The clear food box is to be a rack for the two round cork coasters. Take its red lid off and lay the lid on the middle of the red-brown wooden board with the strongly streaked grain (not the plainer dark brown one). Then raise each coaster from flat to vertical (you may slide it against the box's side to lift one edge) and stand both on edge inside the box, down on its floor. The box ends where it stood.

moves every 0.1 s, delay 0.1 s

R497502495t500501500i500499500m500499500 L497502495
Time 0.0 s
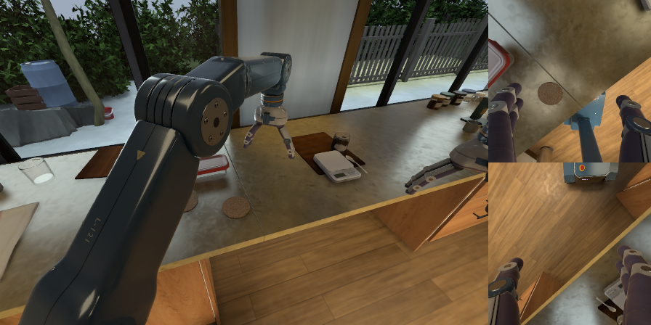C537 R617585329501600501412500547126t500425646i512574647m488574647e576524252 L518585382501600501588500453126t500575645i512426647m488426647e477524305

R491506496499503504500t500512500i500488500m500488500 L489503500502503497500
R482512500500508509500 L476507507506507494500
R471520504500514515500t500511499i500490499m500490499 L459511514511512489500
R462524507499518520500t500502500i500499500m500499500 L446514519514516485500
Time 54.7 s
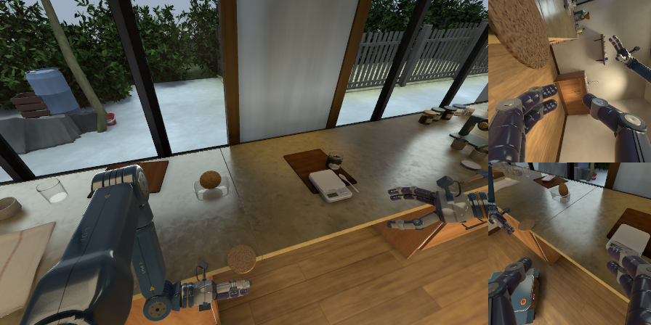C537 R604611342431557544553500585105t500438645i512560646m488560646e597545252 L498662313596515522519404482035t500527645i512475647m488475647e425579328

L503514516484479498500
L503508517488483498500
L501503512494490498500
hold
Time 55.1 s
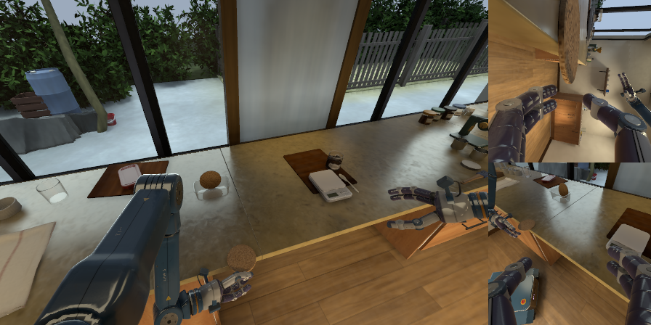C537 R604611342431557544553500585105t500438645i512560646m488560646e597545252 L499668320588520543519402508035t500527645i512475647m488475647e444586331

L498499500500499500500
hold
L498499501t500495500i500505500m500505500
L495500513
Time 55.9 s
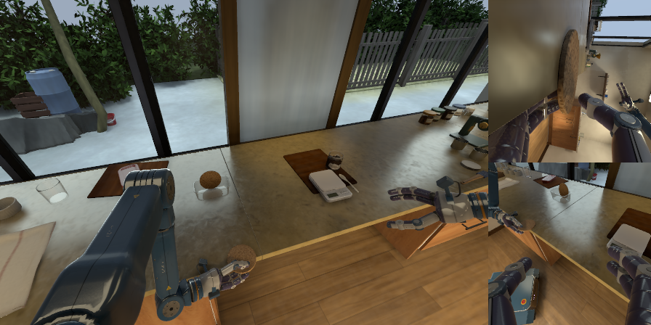C537 R604611342431557544553500585105t500438645i512560646m488560646e597545252 L497668328587520544518402509021t500520645i512482647m488481647e440582331

Lt500495500i500506500m500505500
Lt500495500i500506500m500505500
Lt500495500i500506500m500505500
Lt500495500i500506500m500505500
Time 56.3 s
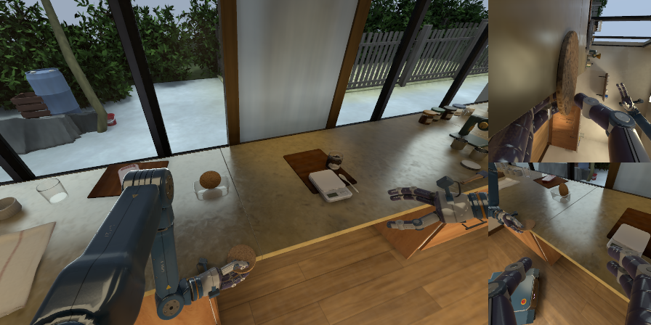C537 R604611342430557544553500585105t500438645i512560646m488560646e597545252 L497668328587520544518402509009t500514645i512489647m488487647e438582331

Lt500495500i500506500m500505500
Lt500499500i500501499m500505500
Lt500498499i500503498m500501499
Lt500495497i500505497m500503498
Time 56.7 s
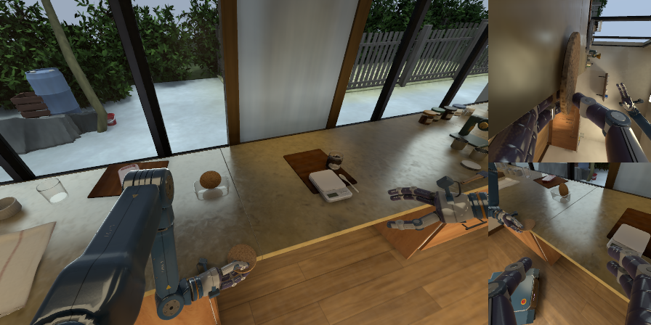C537 R604611342431557544553500585105t500438645i512560646m488560646e597545252 L497668328587520544518402509004t500512646i512491647m488491647e439582331

Lt500491496i500508497m500505497
Lt500489496i500509497m500507497
Lt500490496
hold
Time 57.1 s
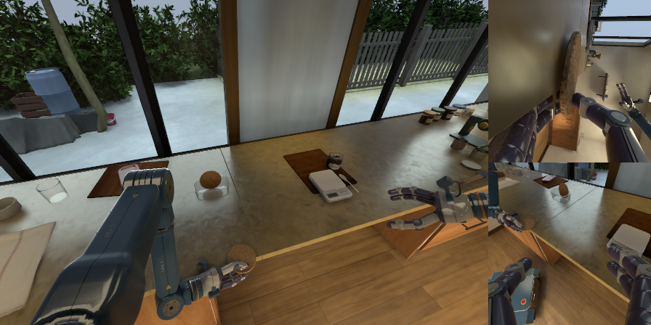C537 R604611342431557544553500585105t500438645i512560646m488560646e597545252 L497668328587520544518402509002t500510645i512492647m488491646e439582331

L498500498
hold
hold
hold
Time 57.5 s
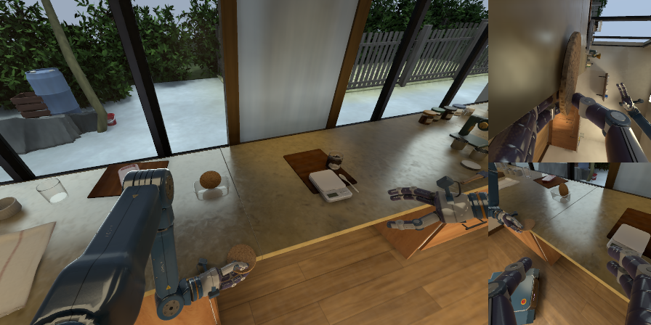C537 R604611342431557544553500585105t500438645i512560646m488560646e597545252 L497668328587520544518402509002t500510645i512492647m488491646e439582331

L499484494
L499468493498500499500
L497458507491500494500
L493457524484500488500
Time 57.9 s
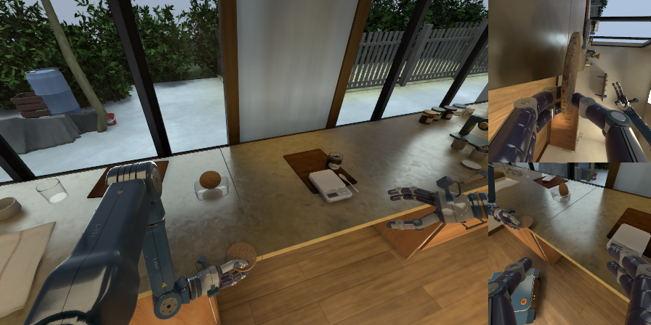C537 R604611342430557544553500585105t500438645i512560646m488560646e597545252 L497660327587520544517402511002t500510645i512492647m488491646e432577330

L487467539481501485500
L482480546480502486500
L480488548481502490500
L480488546481502492500
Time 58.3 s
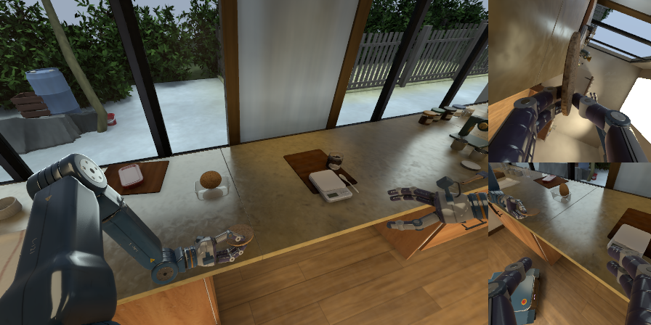C537 R604611342430557544553500585105t500438645i512560646m488560646e598545252 L494649343591514538499407537002t500510645i512492647m488491646e407567320

L478486545480502494500
L477485541480501495500
L476484539480501497500
L476482538479500498500
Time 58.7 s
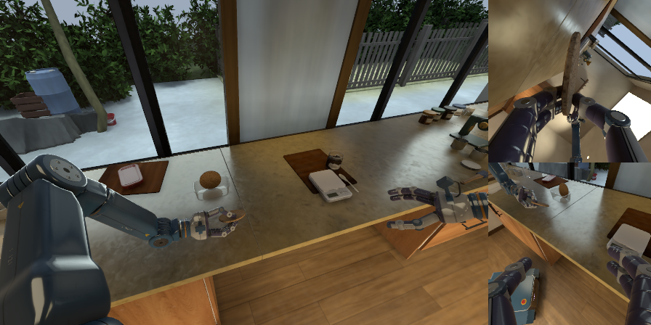C537 R604611342430557544553500585105t500438645i512560646m488560646e597545252 L486645362594516532493421560002t500510645i512492647m488491646e399564314

L475481538478500500500
L475480536478499501500
L474479535478498502500
L473477535477497504500
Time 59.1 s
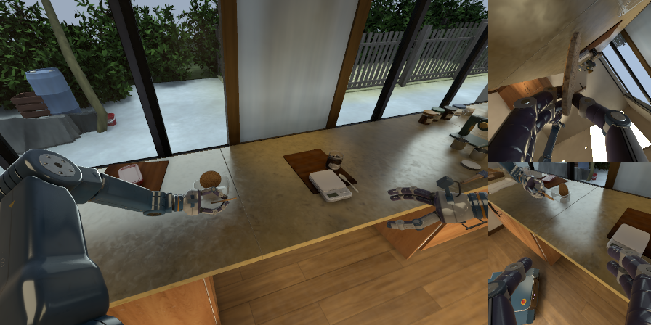C537 R604611342431557544553500585105t500438645i512560646m488560646e597545252 L478638379594524525493442581002t500510645i512492647m488491646e399561313

L472476534476496505500
L471474534476495507500
L469478535475493510500
L469483536476491512500
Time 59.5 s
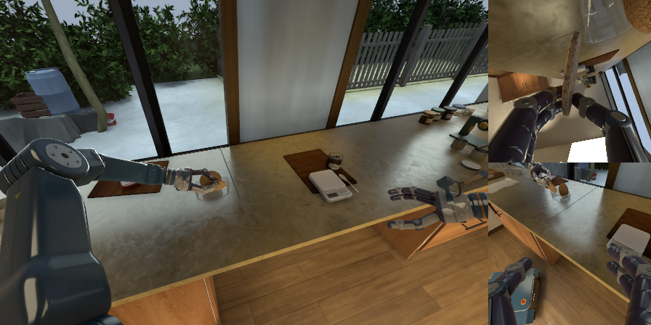C537 R604611342431557544553500585105t500438645i512560646m488560646e597545252 L467630394590539519493471595002t500510645i512492647m488491646e404556315

L473492529479490511500
L479499521484490510500
L487502509491493506500
L494500500
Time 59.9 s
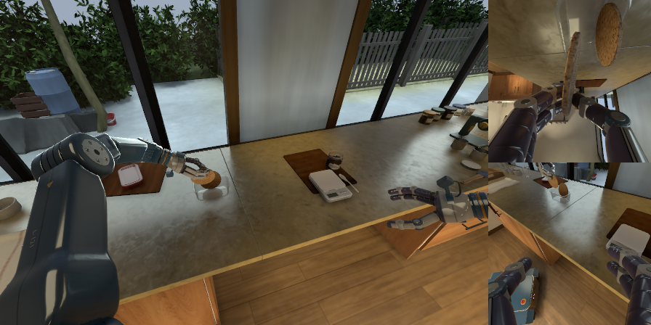C537 R604611342431557544553500585105t500438645i512560646m488560646e597545252 L458628407581557516484495599002t500510645i512492647m488491646e413556321

hold
hold
L507507498497498500500
L516517500493498499500
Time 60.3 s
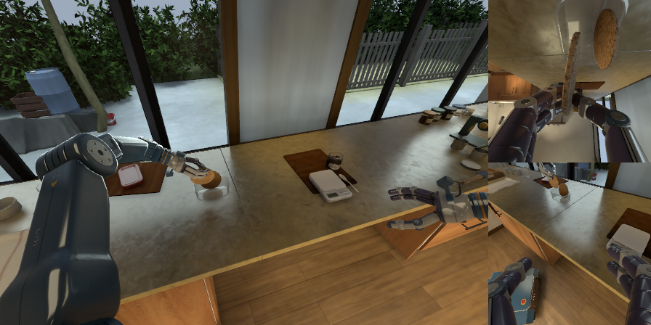C537 R604611342431557544553500585105t500438645i512560646m488560646e597545252 L458628407580557517482496598002t500510645i512492647m488491646e415557322

L518527500493498499500
L513532498495498500500
L505527494
L500520491500499500500
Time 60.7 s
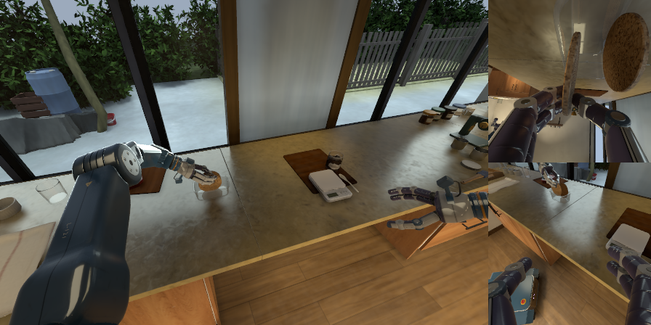C537 R604611342431557544553500585105t500438645i512560646m488560646e597545252 L465641408581558512481505598002t500510645i512492647m488491646e423564326

L497512490
L498506491
L498503493
L498501495
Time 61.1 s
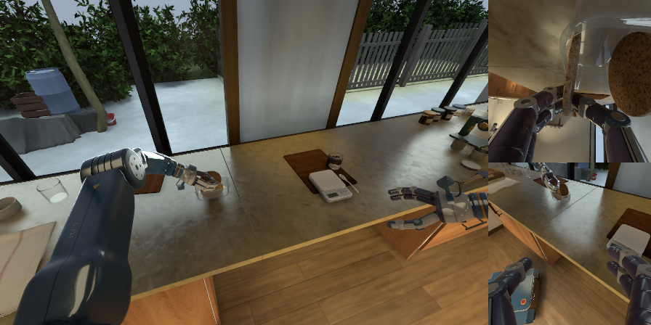C537 R604611342431557544553500585105t500438645i512560646m488560646e597545252 L466646407581557513481505598002t500510645i512493647m488491646e425568328

L497500495
hold
hold
hold
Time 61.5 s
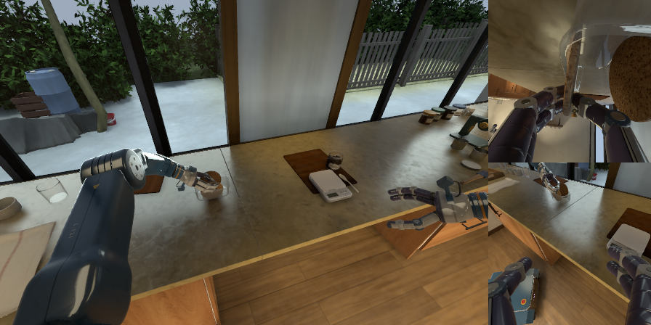C537 R604611342431557544553500585105t500438645i512560646m488560646e597545252 L466647406581557513481505598002t500510645i512493647m488491646e425568327

L497497496
hold
Lt500495498i500504498m500503499
Lt500501500i500501500m500501500
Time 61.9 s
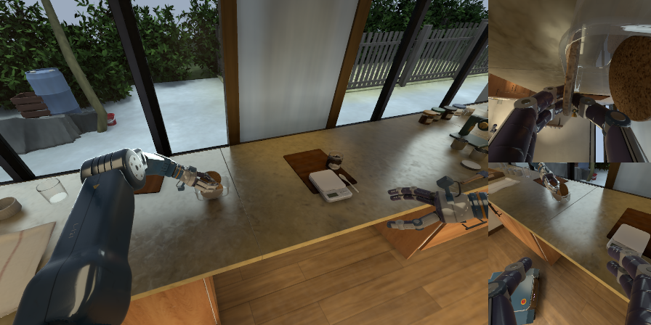C537 R604611342431557544553500585105t500438645i512560646m488560646e597545252 L466647406581557513481505598002t500510645i512493647m488491646e425568327

Lt500502500i500498500m500498500
Lt500504500i500496500m500496500
Lt500510500i500487500m500489500
Lt500515499i500483499m500485500
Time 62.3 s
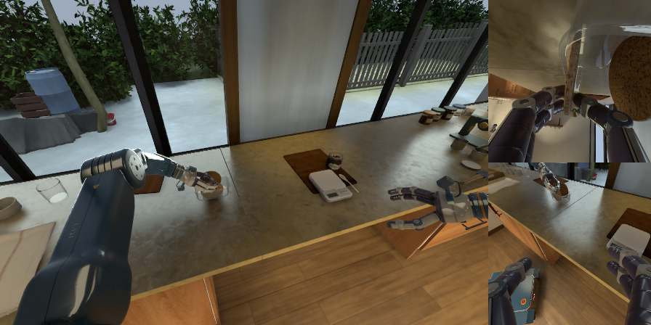C537 R604611342431557544553500585105t500438645i512560646m488560646e597545252 L466647406581557513481505598008t500514646i512490647m488488646e425568328

Lt500511500i500487500m500488500
hold
hold
Li500499500
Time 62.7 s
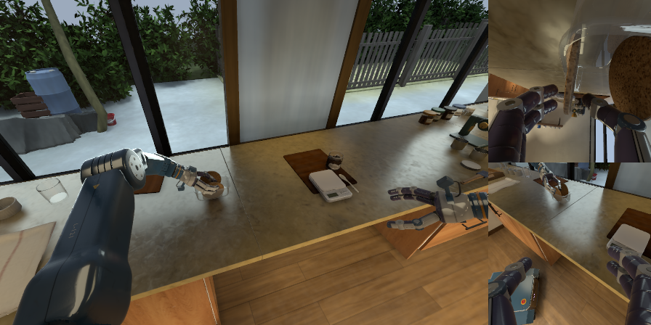C537 R604611342431557544553500585105t500438645i512560646m488560646e597545252 L466647406581557513481505598034t500526646i512476647m488475646e425568328

hold
hold
L497492495
L497482494
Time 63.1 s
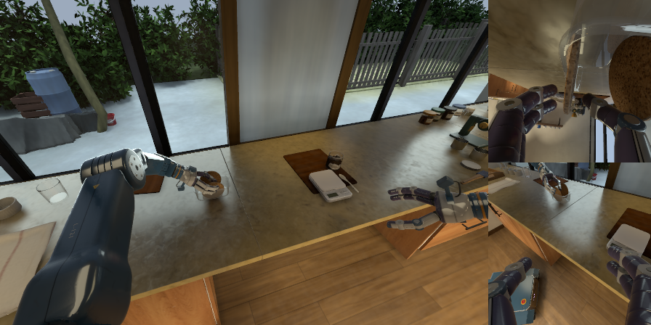C537 R604611342431557544553500585105t500438645i512560646m488560646e597545252 L466647406581557513481505598034t500526646i512475647m488475647e425568327

L497473494
L497468494
L497464494
L496459495
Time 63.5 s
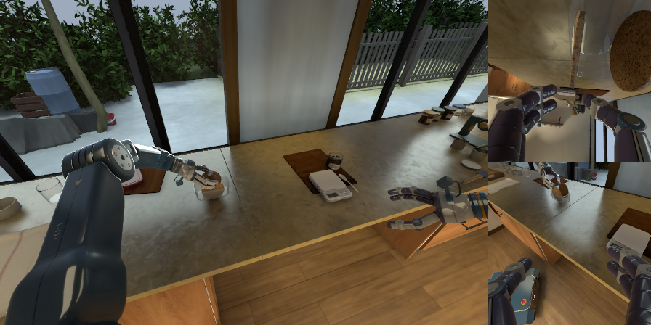C537 R604611342430557544553500585105t500438645i512560646m488560646e597545252 L466637405581557513481505598034t500526646i512475647m488475647e421561325

L496461496
L496466496
L497476496
hold
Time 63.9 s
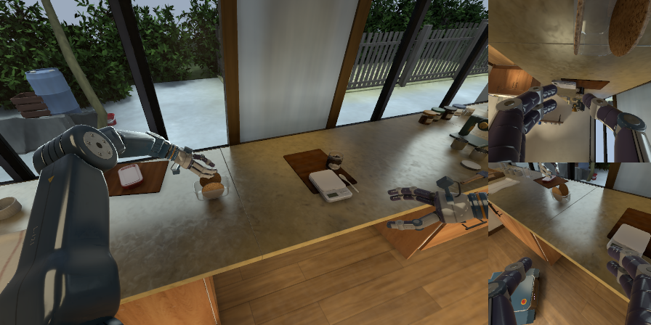C537 R604611342430557544553500585105t500438645i512560646m488560646e597545252 L466623405581558513481504598034t500526646i512475647m488475647e417552321

L497496496
hold
hold
hold
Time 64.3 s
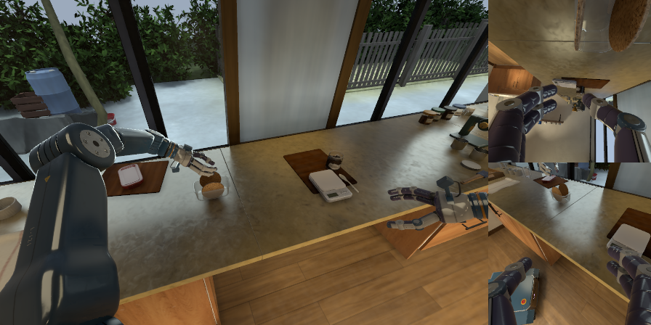C537 R604611342431557544553500585105t500438645i512560646m488560646e597545252 L466621405581558513481505598034t500526646i512475647m488475647e416551320

hold
hold
hold
hold
